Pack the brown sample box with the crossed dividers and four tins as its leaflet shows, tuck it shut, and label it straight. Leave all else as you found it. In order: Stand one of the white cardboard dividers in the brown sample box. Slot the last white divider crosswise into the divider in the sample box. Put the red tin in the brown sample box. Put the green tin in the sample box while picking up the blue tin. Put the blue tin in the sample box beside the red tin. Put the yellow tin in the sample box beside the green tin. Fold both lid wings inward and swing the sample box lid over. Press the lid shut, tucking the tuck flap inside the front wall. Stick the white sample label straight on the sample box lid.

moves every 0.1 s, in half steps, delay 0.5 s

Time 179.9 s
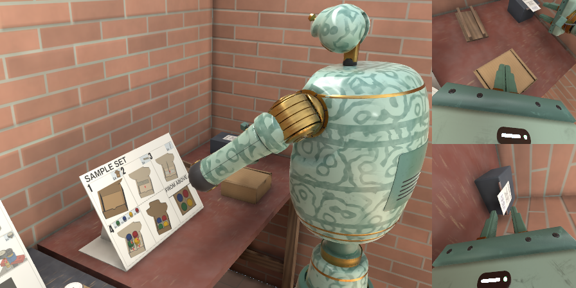C522 R538676702427535559469406517030e630612646 L527662612480564574597500526000e492632515

R468516518
R473512514
R484506509500500500500
R493502505500500500470
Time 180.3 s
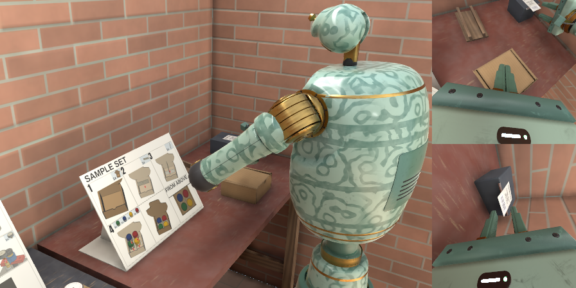C522 R537676703427535559469406517030e628613646 L527662612480564574597500526000e492632515

R498498501
R499496498
R499498498
hold
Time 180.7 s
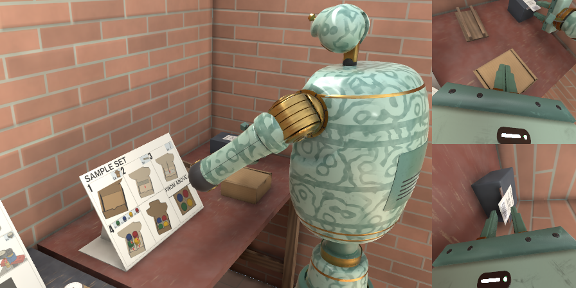C522 R530680707427535559469406517030e619617642 L527663612480564574597500526000e492632515

R500504497499498498500
hold
R497494500
R492482503
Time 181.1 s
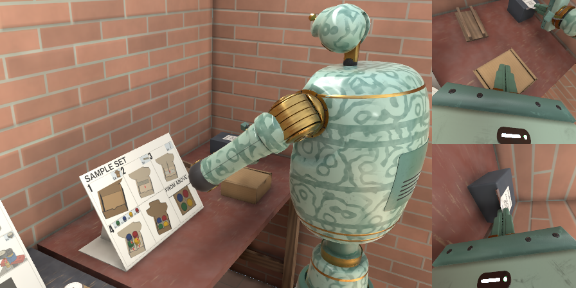C522 R529679707427534559469406516000e617617642 L527662612480564574597500526000e492632515

R483460507
R477444509
R480438502
R484446487501498502500
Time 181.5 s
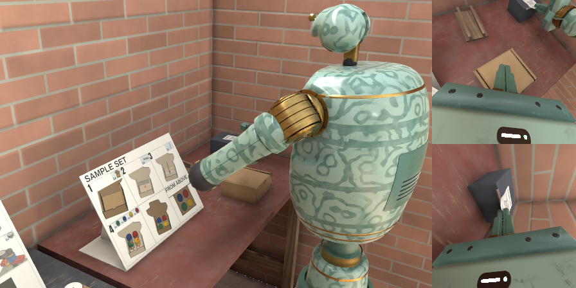C522 R529679708427534559469406516000e617617642 L527663612480564574597500526000e492632515

R496462456502494503500
R507480427504492502500
R515492404506492501500 L502498499
R516500391507492503500
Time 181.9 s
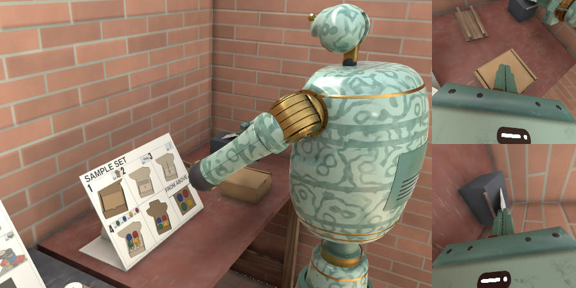C522 R526673709427535559469406516000e617612644 L527663612480564574597500526000e492632515

R518504387507492503500
R518506387507494503500
R519506386507496503500
R521506385507496503500
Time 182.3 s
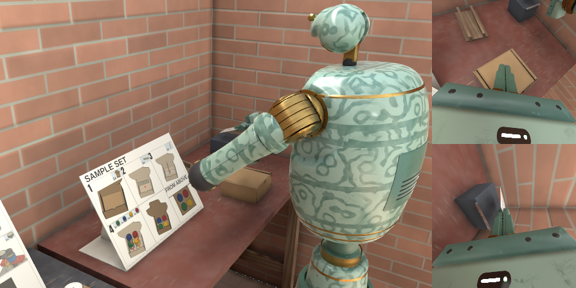C522 R525664701425533557469406514000e623605648 L527663612480564574597500526000e492632515

R524506385507496503500
R525508387507498503500
R525508387505500504500
R525508387503502505500
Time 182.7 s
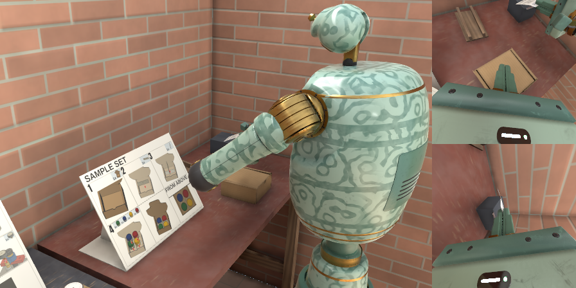C522 R528664681422530555470405509000e631606649 L527662612480564574597500526000e492632515

R521508385502504506500e490558468
R515508386500506507500
R507506389496510508500
R502504396492514506500
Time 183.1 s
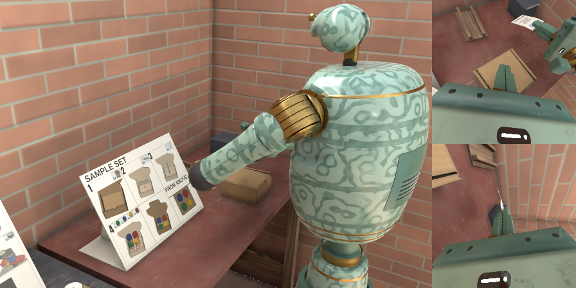C522 R533665657420527554471405504000e635612646 L527662612480564574597500526000e492632515

R499502415492512506500
R497502441493508505500
R497500468495506503500
hold
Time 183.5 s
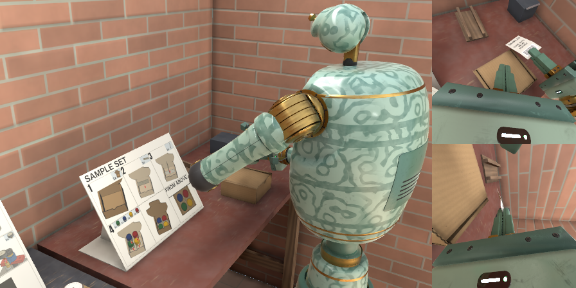C522 R539667630421523556474404503000e634624640 L527662612480564574597500526000e492632515

R499500498
hold
hold
hold
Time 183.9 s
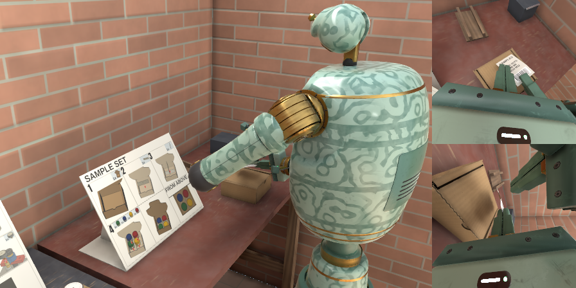C522 R539668614424524561478403510000e630637629 L527662612480564574597500526000e492632515

R499506498 L496510512
R499514498500498500500 L492522527
R496526498 L487534541
R496532501500498500500 L485542545
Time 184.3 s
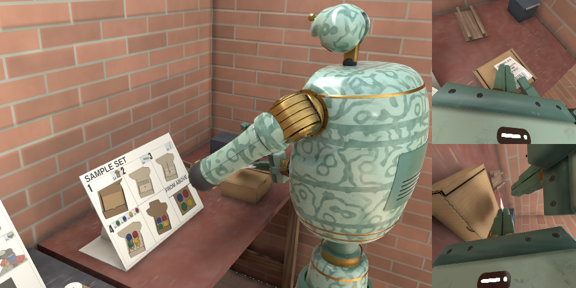C522 R538668611425524562479403512000e629638627 L527662612480564574597500526000e492632515

R496534498500498500500 L490544534
R500530497 L494540519502502499500
R502524496 L499534506
R503518498 L500530500
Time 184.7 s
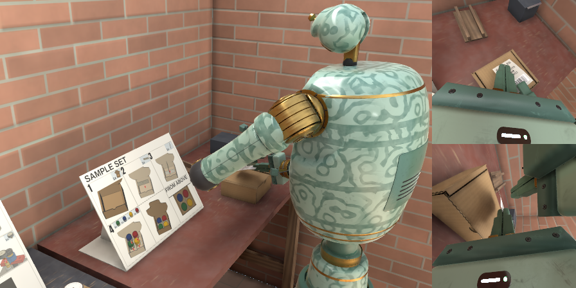C522 R538670611425524561479403512000e629639627 L526666616480564574597500526000e493632516

R502510499 L502526499
L500522500
L500514500
L500508500
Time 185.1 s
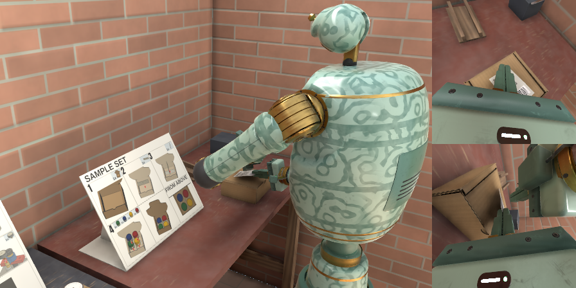C522 R538677611424524561479403512000e628640626 L523674622481564574597500525000e495632520

hold
hold
R502500499
hold
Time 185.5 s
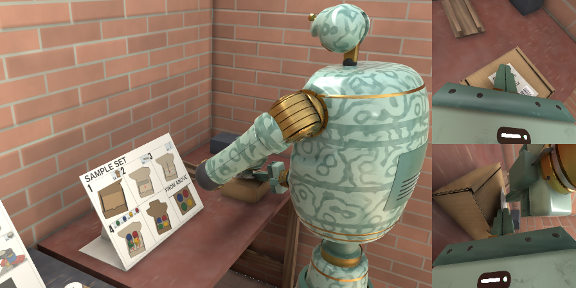C522 R538679611424524561479403512000e628640625 L524679622481564574597500525000e497634520

hold
hold
L500502497
hold
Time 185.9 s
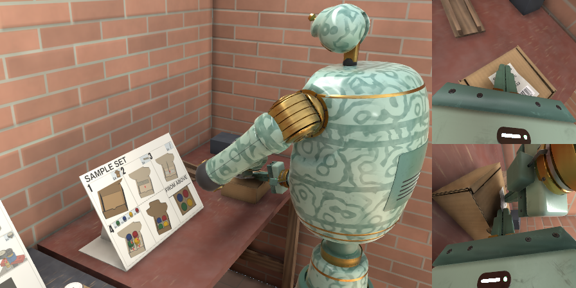C522 R538679611424524561479403512000e628640625 L524680622481564575597500525000e497634520

hold
L500502500
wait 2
R500498500500500500514
R502496499500500500509
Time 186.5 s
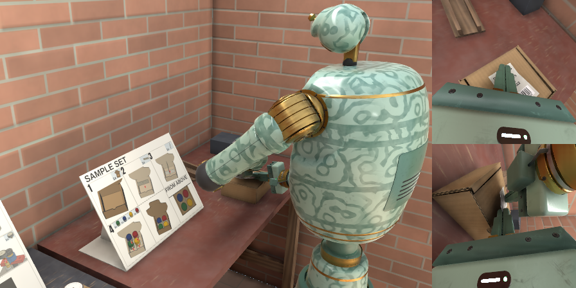C522 R538679611424524561479403512000e628640625 L524680622481564575597500525000e497634520

R503494500
R503496500
R508496497 L500504500
R516496491
R530496491
R544494496 L500502497
R559488514
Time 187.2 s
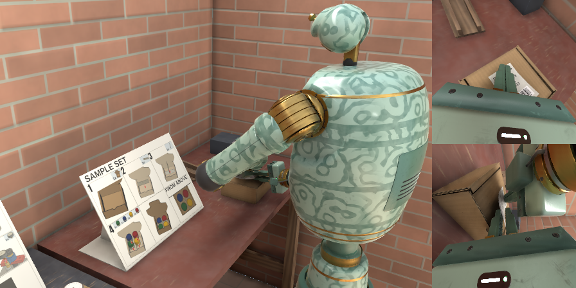C522 R538678611424524561479403512009e628640625 L524680622481564575597500525000e497634520

R570480533e558466533
R566478544e555458537 L500504500
R552482542503500500500e548460530
R531488530
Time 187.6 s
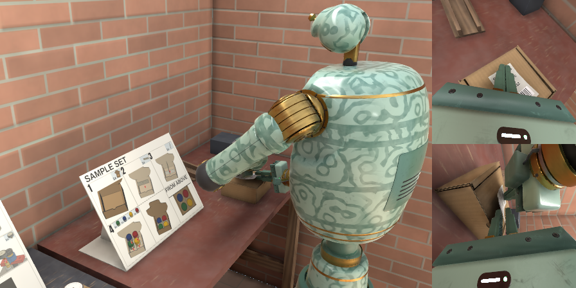C522 R540677610424524561479403512009e631640625 L524680622481564575597500525000e497634520

R515494514
hold
R501498502
hold
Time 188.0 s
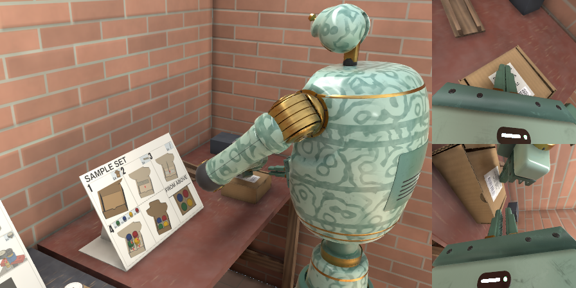C522 R555674615424524561478403512009e642634631 L524680622481564575597500525000e497634520

hold
L502502499
L510504493
L521504488
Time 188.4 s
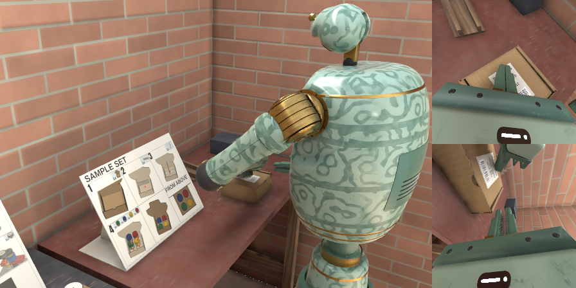C522 R559672619424524561479403511009e647630634 L524680622481564575597500525000e497634520

L527504483
L527502483
L526502484
L526502484
L516502491
hold
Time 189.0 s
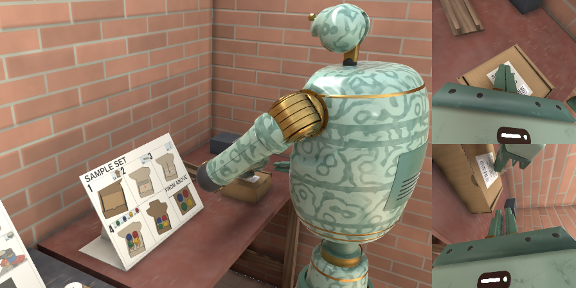C522 R559672619424523561479403511009e647630634 L526680621481564575597500525000e498635519

hold
hold
L507502495
L517502490
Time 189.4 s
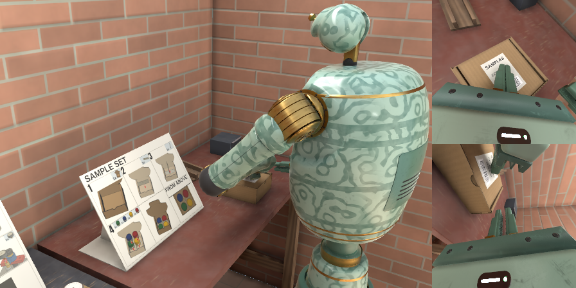C522 R559672619424524561479403511009e647630634 L531680618481564575597500525000e500637518

L527502486
L528502485
L527502483
L527502483
L522502487
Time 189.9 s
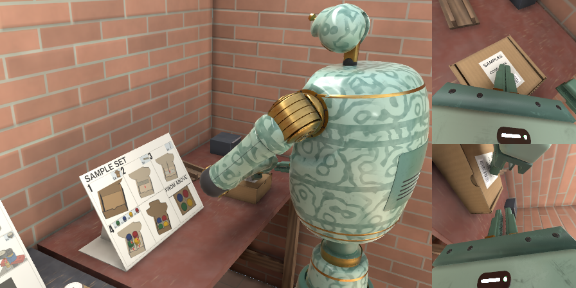C522 R559672619424524561479403511009e647630634 L532681617481564575597500525000e500638518

L513502494497500500500
hold
hold
hold
